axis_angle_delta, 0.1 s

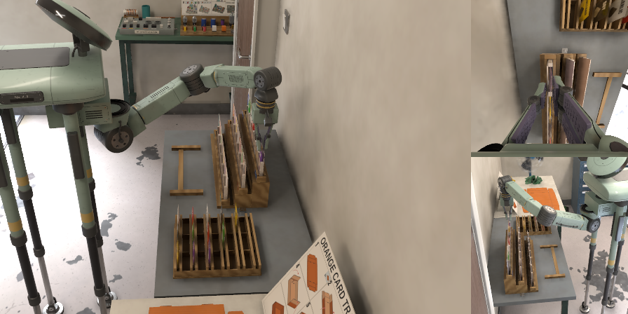R 724 -197 235, 0 0 -100, -99 17 0, 11. Base. Camera 222 -1566 1108, 24 81 -54, 97 -26 4

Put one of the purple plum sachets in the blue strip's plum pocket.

position: 0.0 0.0 0.0; rotation: -0.92 -0.40 -0.03 0.1; gripper: 1.6
